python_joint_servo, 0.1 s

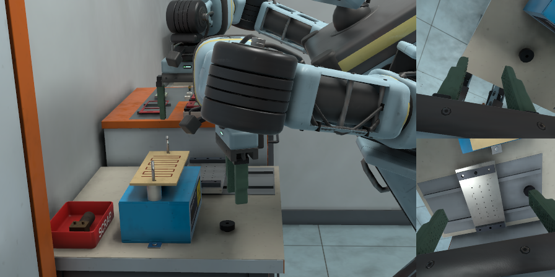R joints 145 34 -98 109 -70 89 -16, 459 -127 984, 1 0 -100, 100 0 1, 110. L joints 142 46 -101 138 103 -82 107, 346 164 915, 0 -1 -100, 30 -96 1, 47. Torso joints 342. Base. Camera 291 1144 1290, 10 -96 -27, -100 -9 -4
right.servo_j([2.536, 0.595, -1.710, 1.909, -1.226, 1.548, -0.287])
right.gripper.move(0.110)
left.servo_j([2.484, 0.805, -1.763, 2.405, 1.790, -1.426, 1.861])
left.gripper.move(0.047)
torso.move(0.342)
base.move(0.000, 0.000, 0.000)

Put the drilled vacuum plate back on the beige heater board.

right.servo_j([2.525, 0.738, -1.718, 2.006, -1.256, 1.563, -0.329])
